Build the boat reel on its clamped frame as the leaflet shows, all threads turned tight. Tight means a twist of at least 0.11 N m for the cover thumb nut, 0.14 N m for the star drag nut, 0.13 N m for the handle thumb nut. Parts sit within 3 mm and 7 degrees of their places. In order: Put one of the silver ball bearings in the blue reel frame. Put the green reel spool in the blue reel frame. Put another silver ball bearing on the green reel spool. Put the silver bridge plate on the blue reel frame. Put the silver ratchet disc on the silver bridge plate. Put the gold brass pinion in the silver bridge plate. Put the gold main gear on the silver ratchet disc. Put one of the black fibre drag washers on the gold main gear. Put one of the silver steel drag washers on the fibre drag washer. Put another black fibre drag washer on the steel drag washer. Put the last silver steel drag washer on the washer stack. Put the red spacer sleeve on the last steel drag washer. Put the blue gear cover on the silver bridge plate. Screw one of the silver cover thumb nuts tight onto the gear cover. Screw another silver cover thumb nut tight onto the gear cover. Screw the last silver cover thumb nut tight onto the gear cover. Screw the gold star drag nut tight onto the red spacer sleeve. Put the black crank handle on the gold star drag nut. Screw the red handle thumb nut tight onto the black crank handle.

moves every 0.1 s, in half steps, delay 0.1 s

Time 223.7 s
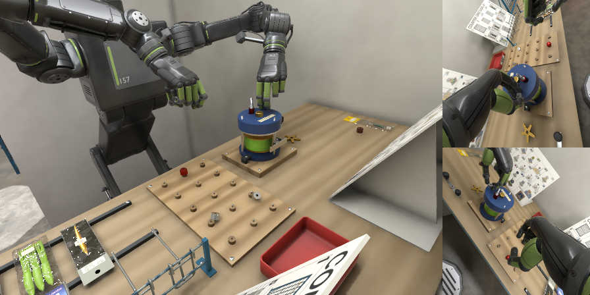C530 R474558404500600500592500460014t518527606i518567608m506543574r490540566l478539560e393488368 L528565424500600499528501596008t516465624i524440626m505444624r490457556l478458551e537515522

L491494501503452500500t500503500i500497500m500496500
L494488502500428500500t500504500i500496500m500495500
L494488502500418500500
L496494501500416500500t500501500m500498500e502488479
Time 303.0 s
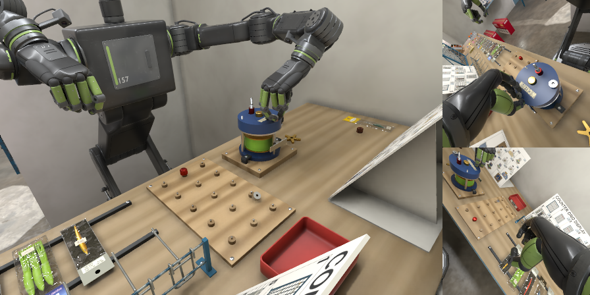C530 R430544366500600500592500460014t518527606i518567608m506543574r490540566l478539560e333511371 L531564403500600500590500543017t519470624i524434626m505442624r491460558l478460553e534520480

L500498503497406500500m501496501r500500504e513474579
L498506501498430501500i500501500m500501501l501500502
L498508501498460501500t499500500r500500502
L500504500498484501500r500500502
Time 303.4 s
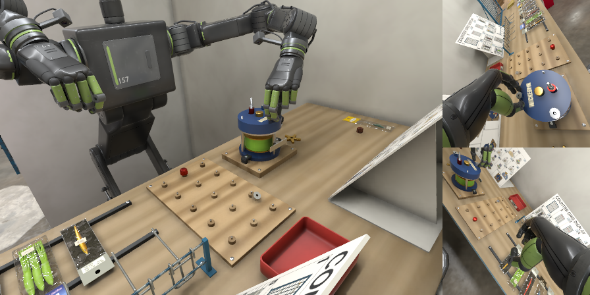C530 R430544366500600499592499460014t518527606i518567608m506543574r490540566l478539560e333511371 L531564403500600500547500588023t516472624i524434625m506433625r490460563l478461556e538515497

Ll500500502
Lr500500502
L500498503499500498500
Ll500500501
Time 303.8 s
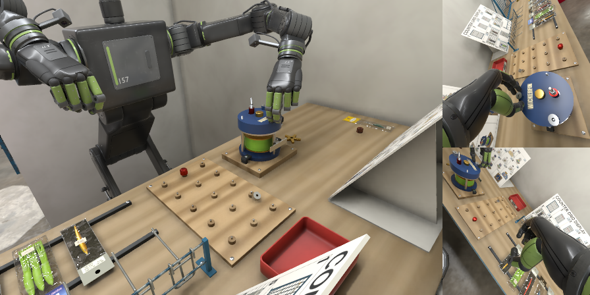C530 R430544366500600500592500460014t518527606i518567608m506543574r490540566l478539560e333511371 L532565403499600500540500592022t515472624i524435625m506435625r490460565l479461559e538515498

hold
Lt500497500i500503500m500503500
L497500502t500496500i500504500m500505500
Lt500496500i500504500m500505500
L497500502500518500500t500495500i500505500m500505500
